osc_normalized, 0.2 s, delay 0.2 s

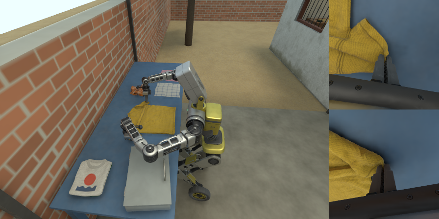R 521 -291 23, -2 14 -99, 12 -98 -14, 3. L 502 187 22, 1 -13 -99, -12 98 -13, 3. Base. Camera 82 947 1013, 16 -75 -65, -98 -20 -1

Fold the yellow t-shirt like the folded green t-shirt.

[0.013, 0.000, 0.000, 0.000, 0.000, 0.000, 0.99, 0.014, 0.000, -0.003, 0.000, 0.000, 0.000, 1.00, 0.000, 0.000, 0.000]
